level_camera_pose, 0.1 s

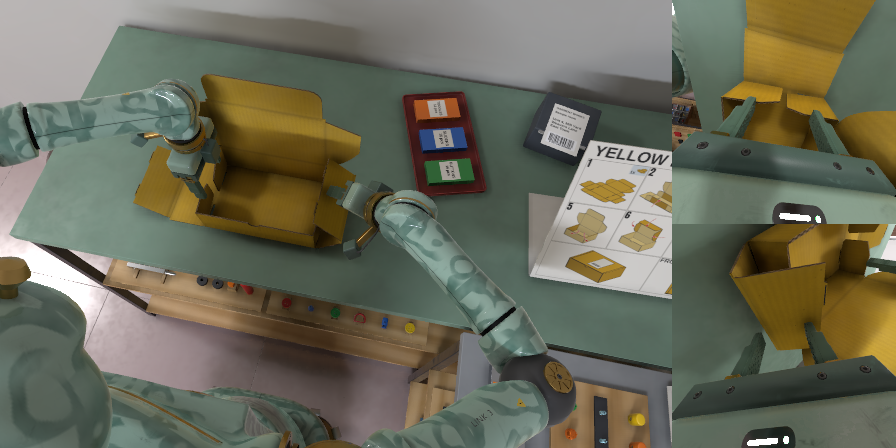R 22 808 408, -44 72 54, -77 -61 18, 56. L -255 818 466, 3 100 -3, 22 2 98, 76. Base. Camera 903, 0 92 40, 100 0 0
R506702352456572554423439518056 L436705367503600497522502598076 B500500500

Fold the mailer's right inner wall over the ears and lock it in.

R499704354454570554424437518056 L436707366503600496522503598076
